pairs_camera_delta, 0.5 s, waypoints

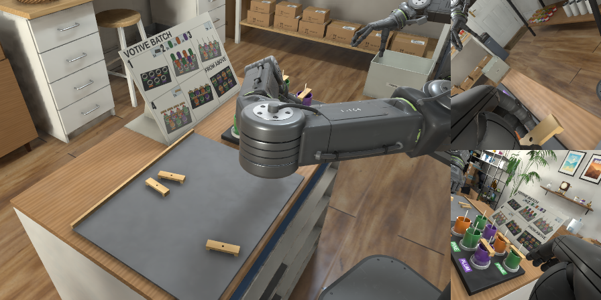R 477 -337 1198, -34 88 33, -94 -30 -18, 81, tips 13 -10 103, 18 89 104, 3 90 105, -11 90 102, -24 88 86. L 163 -59 937, -1 79 62, -74 41 -53, 14, tips 12 -25 105, 20 -51 105, 5 -51 105, -8 -35 47, -18 -35 43. Base. Camera 662, 1 -79 -62

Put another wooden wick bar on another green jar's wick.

R: position x=+0 y=+0 z=+0 index index_x=+0 index_y=+0 index_z=+0 | L: position x=+16 y=-50 z=+42 rotation rx=+0.6 ry=-27.6 rz=-21.7 grip=-14 thumb thumb_x=+1 thumb_y=-10 thumb_z=-3 index index_x=+0 index_y=+4 index_z=-1 middle middle_x=+0 middle_y=+5 middle_z=-2 ring ring_x=+0 ring_y=+0 ring_z=+0 little little_x=+0 little_y=+0 little_z=+0 | base forward=+0 left=+0 turn_left=+0.0
